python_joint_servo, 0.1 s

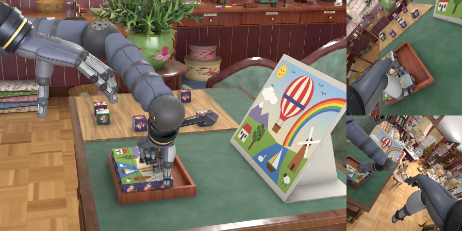R joints 76 60 -39 134 74 -92 47, 443 -195 313, 20 6 -98, 93 32 21, 96, tips 15 -12 123, 21 106 124, 4 106 125, -13 107 122, -28 104 102. L joints 91 -1 -114 57 95 -106 166, 564 68 46, 2 -1 -100, 34 -94 1, 38, tips 16 -19 125, 24 -72 126, 6 -73 125, -10 -42 56, -22 -42 51. Torso joints 596. Camera 670 -951 578, -8 93 -35, 100 9 2
right.servo_j([1.332, 1.044, -0.675, 2.346, 1.294, -1.602, 0.818])
right.gripper.move(0.096)
right.move_thumb(0.015, -0.012, 0.123)
right.move_index(0.021, 0.106, 0.124)
right.move_middle(0.004, 0.106, 0.125)
right.move_ring(-0.013, 0.107, 0.122)
right.move_little(-0.028, 0.104, 0.102)
left.servo_j([1.597, -0.023, -1.984, 0.999, 1.661, -1.854, 2.898])
left.gripper.move(0.038)
left.move_thumb(0.016, -0.019, 0.125)
left.move_index(0.024, -0.072, 0.126)
left.move_middle(0.006, -0.073, 0.125)
left.move_ring(-0.010, -0.042, 0.056)
left.move_little(-0.022, -0.042, 0.051)
torso.move(0.596)

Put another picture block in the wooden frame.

left.servo_j([1.607, -0.019, -1.978, 1.007, 1.664, -1.863, 2.900])
left.gripper.move(0.045)
left.move_thumb(0.016, -0.015, 0.125)
left.move_index(0.024, -0.076, 0.126)
left.move_middle(0.006, -0.077, 0.125)
left.move_ring(-0.011, -0.043, 0.056)
